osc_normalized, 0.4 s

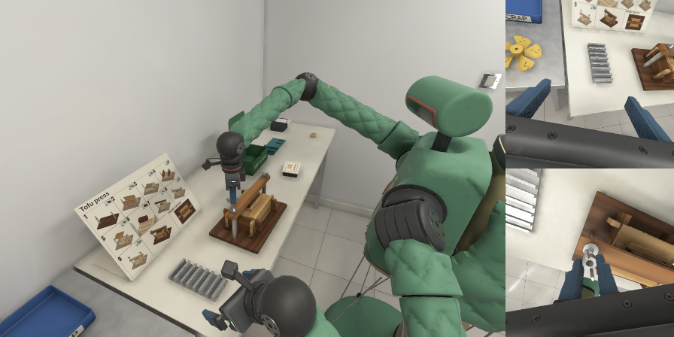R 602 305 211, 0 0 -100, 67 -75 0, 20. L 376 612 232, 73 -16 -66, -15 -99 8, 110. Base. Camera 138 871 753, 48 -72 -50, -83 -55 0

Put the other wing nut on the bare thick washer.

[-0.001, 0.003, -0.007, 0.000, 0.000, 0.000, 0.99, 0.000, -0.001, 0.001, 0.000, 0.000, 0.000, -1.00, 0.000, 0.000, 0.000]
